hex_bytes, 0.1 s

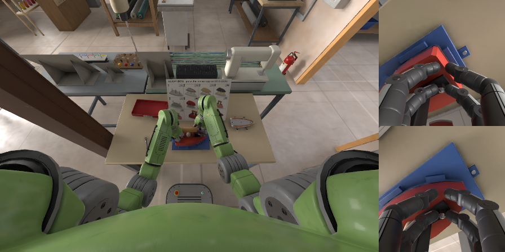R 72 726 373, -6 99 -10, 84 0 -54, 7, tips 18 -12 146, 18 11 146, -18 13 146, -18 -13 147. L -82 727 338, 6 99 9, -84 0 54, 6, tips 18 11 146, 18 -10 146, -18 -13 146, -18 12 146. Base. Head 0 60. Camera 815, 0 87 50, 100 0 0

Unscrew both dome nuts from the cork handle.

7F48237F983A7FBA15E058008008008008008008008008008008008007F68257FB83C800A15E348008008008007F17FE8007F37FF80080F804800800800800800
